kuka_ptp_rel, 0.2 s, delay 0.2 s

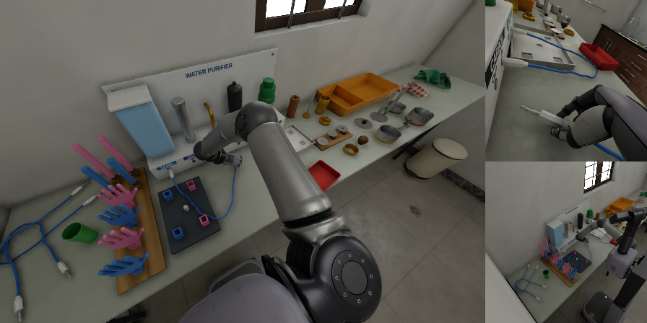R joints 109 10 24 80 106 76 12, 525 -229 28, 34 -28 -90, -65 -76 0, 2, tips 11 28 104, 15 49 105, 5 37 57, -8 34 51. Torso joints 809. Base. Head -29 53. Camera 117 -38 623, 53 -29 -80, -48 -87 0

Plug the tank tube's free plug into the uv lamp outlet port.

PTP_REL {A1 2.21, A2 -1.05, A3 0.81, A4 4.61, A5 -3.04, A6 -1.95, A7 -1.09}
GRIP(0.0)
SET_middle({middle_x 0.0, middle_y 0.1, middle_z -1.4})
SET_ring({ring_x 0.0, ring_y 0.0, ring_z -1.2})
